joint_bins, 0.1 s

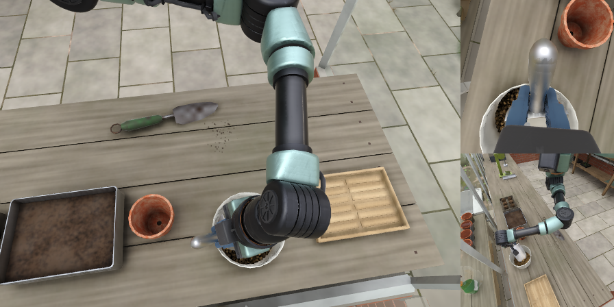R joints -31 87 95 88 72 86 -110, 447 -148 179, -30 -18 -94, -80 59 14, 17. Torso joints 694. Camera 504 -206 693, -25 36 -90, 80 60 2

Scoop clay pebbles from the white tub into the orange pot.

134 133 132 134 135 127 118 0 128
